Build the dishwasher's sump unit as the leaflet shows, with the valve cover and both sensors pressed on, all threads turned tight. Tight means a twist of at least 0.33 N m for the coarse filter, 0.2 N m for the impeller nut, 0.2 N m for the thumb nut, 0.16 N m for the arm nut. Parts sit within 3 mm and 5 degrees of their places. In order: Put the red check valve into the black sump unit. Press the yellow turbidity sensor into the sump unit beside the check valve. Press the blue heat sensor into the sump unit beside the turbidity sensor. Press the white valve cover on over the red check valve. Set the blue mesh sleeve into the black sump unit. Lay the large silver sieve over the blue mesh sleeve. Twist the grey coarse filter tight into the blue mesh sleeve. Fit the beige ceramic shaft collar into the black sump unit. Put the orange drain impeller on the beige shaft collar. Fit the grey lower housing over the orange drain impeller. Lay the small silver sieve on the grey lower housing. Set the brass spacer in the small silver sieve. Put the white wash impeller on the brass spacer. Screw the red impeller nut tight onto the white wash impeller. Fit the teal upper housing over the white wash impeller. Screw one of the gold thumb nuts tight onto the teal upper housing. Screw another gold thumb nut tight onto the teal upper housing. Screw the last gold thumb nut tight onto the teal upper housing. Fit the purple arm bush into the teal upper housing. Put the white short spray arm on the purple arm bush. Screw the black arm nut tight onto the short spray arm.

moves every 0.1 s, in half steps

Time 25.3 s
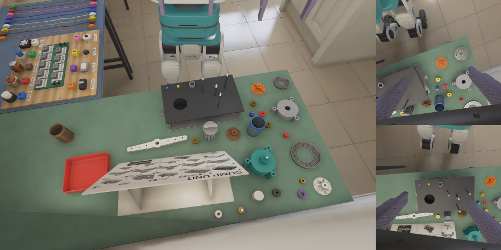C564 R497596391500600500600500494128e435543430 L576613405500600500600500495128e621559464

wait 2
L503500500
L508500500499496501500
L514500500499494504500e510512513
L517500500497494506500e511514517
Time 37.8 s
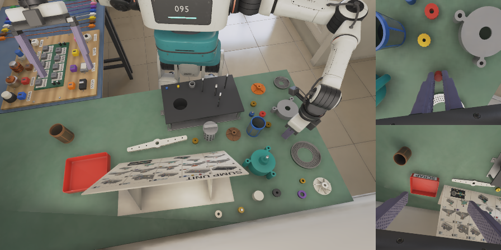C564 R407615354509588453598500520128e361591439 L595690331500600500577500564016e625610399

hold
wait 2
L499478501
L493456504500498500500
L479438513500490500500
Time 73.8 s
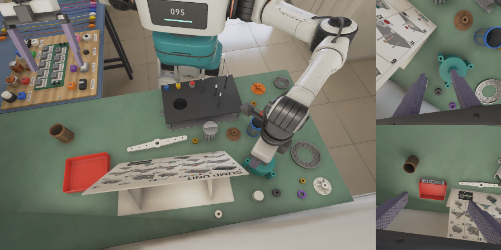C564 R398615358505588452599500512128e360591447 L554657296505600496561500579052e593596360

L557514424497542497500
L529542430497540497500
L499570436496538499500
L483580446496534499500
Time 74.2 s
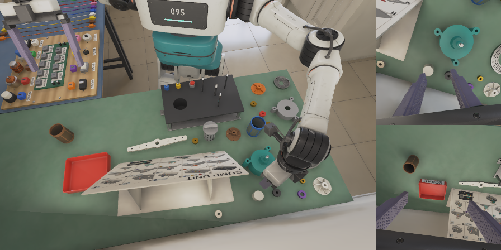C564 R398615358505588452599500511128e360591447 L561666281504600494582500557052e586601354

L482572453496530499500
L483556463496522499500
L487538473499516499500
L493520487
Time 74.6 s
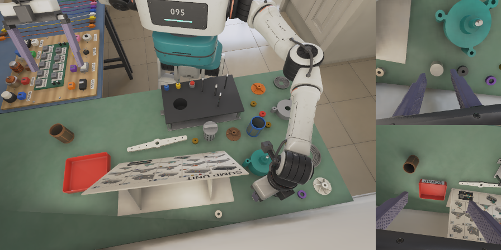C564 R398615358505588452599500511128e360591447 L558678273504600492591500542052e576608350

L496506496
hold
hold
L500516500
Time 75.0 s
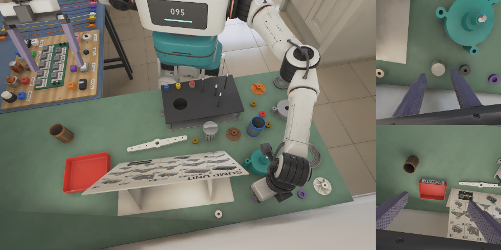C564 R398615358505588452599500512128e360591447 L558679272504600492591500541052e575608350

L500534500
L500544500
L500544500
L500540500
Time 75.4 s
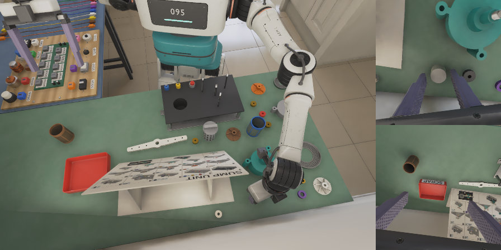C564 R398615358505588452599500512128e360591447 L558689272504600492591500541052e575613350

L500532500
L500516500
hold
hold
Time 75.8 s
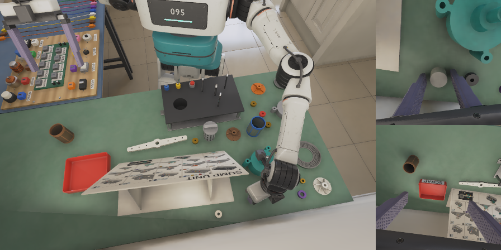C564 R398615358505588452599500512128e360591447 L558692272504600492591500541052e574615349

L500500500499500501469
hold
hold
hold
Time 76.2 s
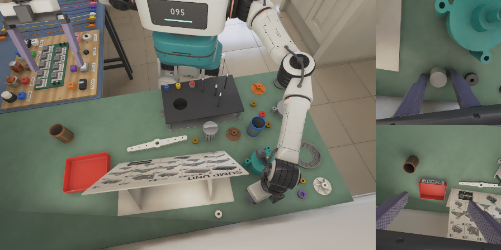C564 R398615358505588452599500512128e360591447 L558692272503600491591501542039e575615350

hold
hold
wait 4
L500478500
L500454500
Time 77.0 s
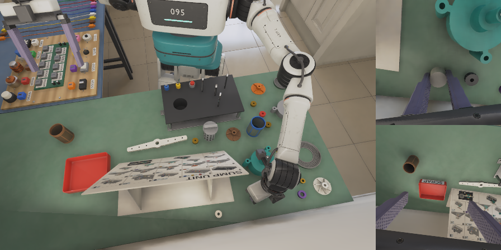C564 R398615358505588452599500512128e360591447 L558690272503600491591500541033e575614350

L500430500
L501414501
L501402501
L500398500
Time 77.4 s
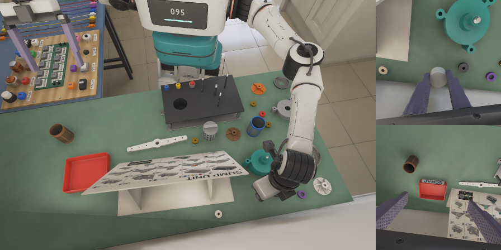C564 R398615358505588452599500512128e360591447 L558672272503600491591501541033e576605350

L500396500
L499398504
L493402516501494499500
L484408530501488499500e503450514
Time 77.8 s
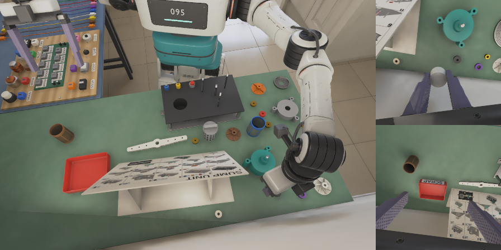C564 R398615358505588452599500511128e360591447 L557650273504600491590500543033e573595351

L471430554500478500500e535454524
L463456576500470500500
L458482589501466501500
L454496593501464501500
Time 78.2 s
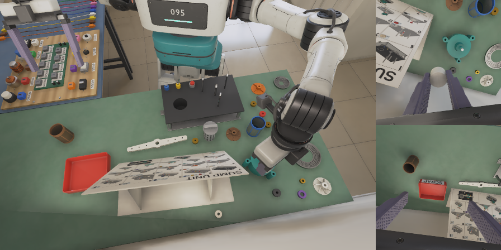C564 R398615358505588452599500512128e360591447 L550639288506599491580501560033e583588357

L453506594503462500500
L453508594504462501500
L453506594503462503500
L453506594501462501500
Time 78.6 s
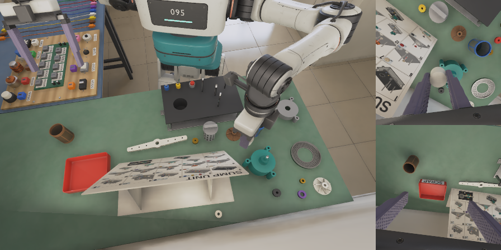C564 R398615358505588452599500512128e360591447 L540640309508599494559500580033e590586361

L453506594501462501500e508484511
L451506593501462501500
L451506596503462503500
L450506594503462503500
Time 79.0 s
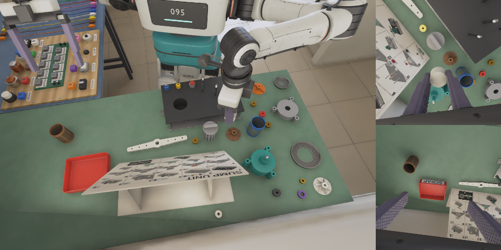C564 R398615358505588452599500512128e360591447 L530641329509599496534501594033e591583363

L450504594501462501500
L450504594501464501500
L453506594501464501500e475472500
L451506593503462503500e469466503
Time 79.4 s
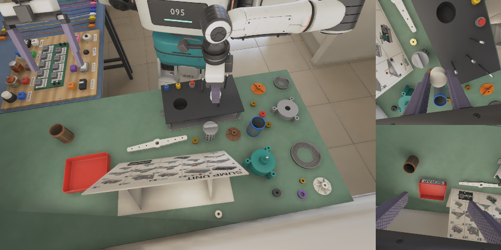C564 R398615358505588452599500512128e360591447 L519642350510600498507501600033e587578363

L451504593503462503500
L450504594501462501500
L450510594501462501500
L453518592501464501500
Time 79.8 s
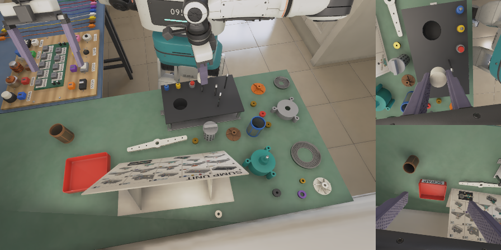C564 R398615358505588452599500511128e360591447 L509643370509600501479501598033e577570363

L458540580503468503500
L464562566503474503500e445488493
L477576542501484501500e451502487
L487578521501492501500e462516481
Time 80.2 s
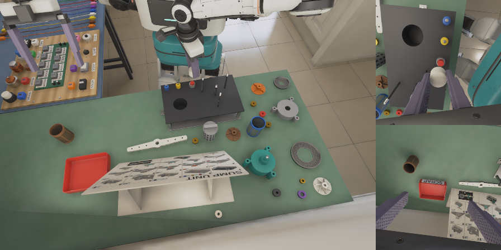C564 R398615358505588452599500511128e360591447 L502655384509600503460501592033e565567362

L494566508
L499546501
L499524499
hold
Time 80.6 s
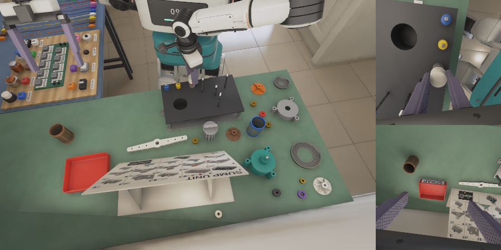C564 R398615358505588452599500512128e360591447 L501666385508600504459500591033e561571359

L500500500
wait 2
L500502500
L499506499
L499510499
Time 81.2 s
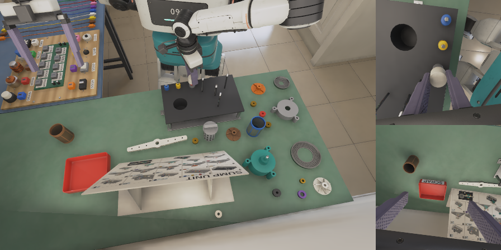C564 R398615358505588452599500512128e360591447 L501666385508600504459500591033e561571358

L500510500
L500512500
L500512500
L500512500
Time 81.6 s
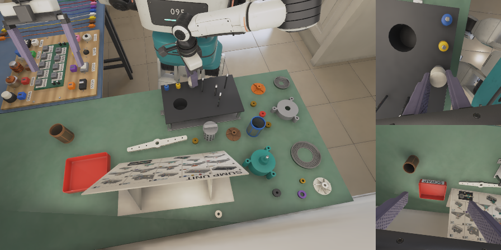C564 R398615358505588452599500511128e360591447 L501669385508600503459500591033e560572358

L500512500
L500510500
L500510500
L500512500
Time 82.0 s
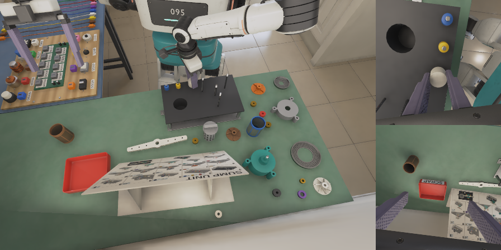C564 R398615358505588452599500512128e360591447 L501671385508600504459500591033e559574357

L500512500
L500508500
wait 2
L500508500
L500514500
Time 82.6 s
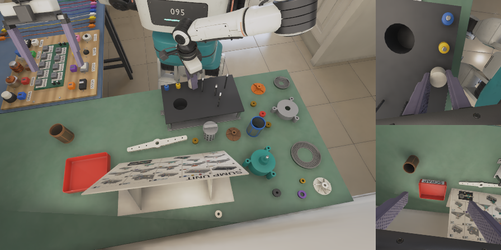C564 R398615358505588452599500512128e360591447 L501673385508600503459500591033e558574357

L500520500
L500524500
hold
hold
L501516501
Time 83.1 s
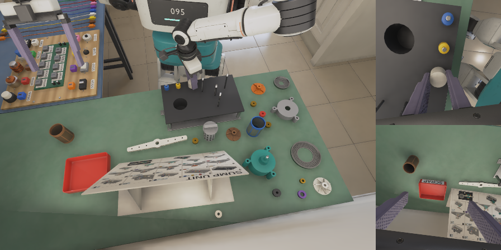C564 R398615359505588452599500512128e360591447 L501673385509600503459501591033e558574356

L501510501
L500504500
L500500500
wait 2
L500500500500500500512
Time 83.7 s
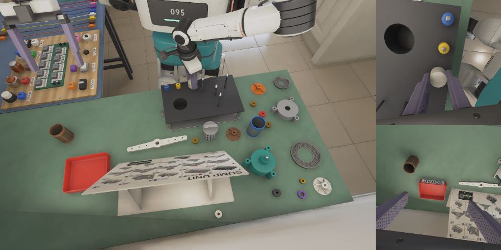C564 R398615358505588452599500512128e360591447 L501673385509600503459501591033e558574356

hold
hold
hold
hold
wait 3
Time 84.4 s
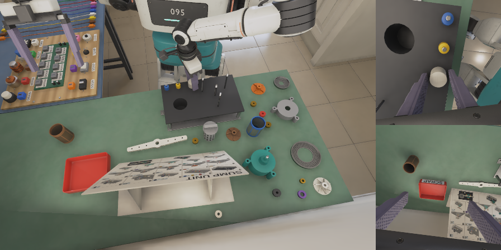C564 R398615358505588452599500512128e360591447 L501673385508600503459501591045e558574356

L501480501
L501456501
L500432500e527470521
L499416499e528466526
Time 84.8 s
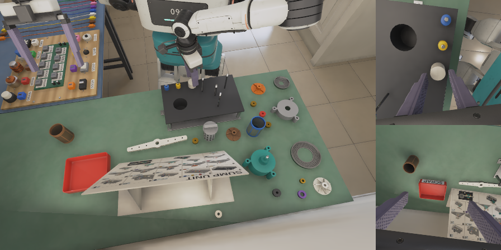C564 R398615358505588452599500512128e360591447 L501664385508600503459501591045e562571359

L499406499e529466527
L503404497e532470527
L517408489e545478526
L533420476501500501506e556492523
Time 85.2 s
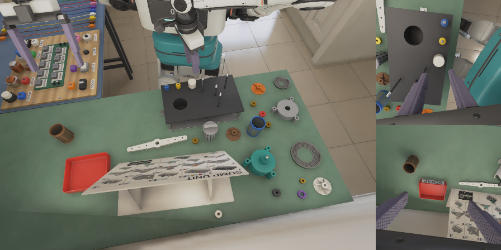C564 R398615358505588452599500512128e360591447 L503644384508600503459500591045e570564365

L554458458
L571498447499500501509
L578524443
L575536443499500501504
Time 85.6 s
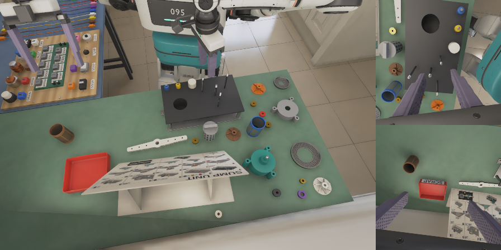C564 R398615358505588452599500512128e360591447 L517640374506600503459500591054e588571368

L574542444
L574542444499500501504e572550527
L574540444497498503500
L573540445496498501504
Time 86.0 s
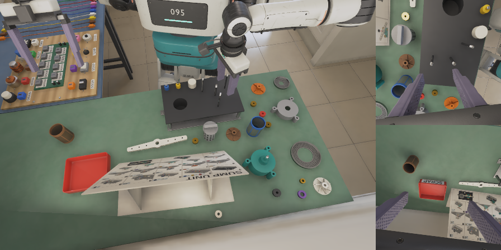C564 R398615358505588452599500512128e360591447 L533649361503600503459499591062e604584373

L574540444497500500500
L574540444499500501504
L574540444497500503500
L573540445496500501503
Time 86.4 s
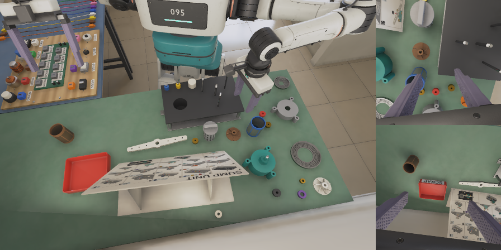C564 R398615358505588452599500512128e360591447 L549658349501600502459499591070e616595381

L567538448
L560534452499500501500
L546524464e513510518
L531516475
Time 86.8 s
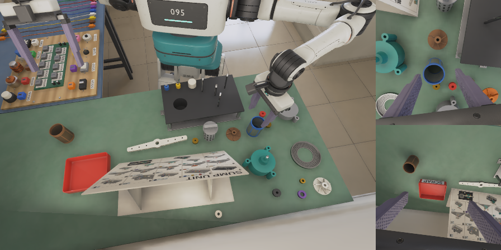C564 R398615358505588452599500512128e360591447 L562666339500600501459499591073e620601387

L516508487
hold
L500500500
hold
L499502499
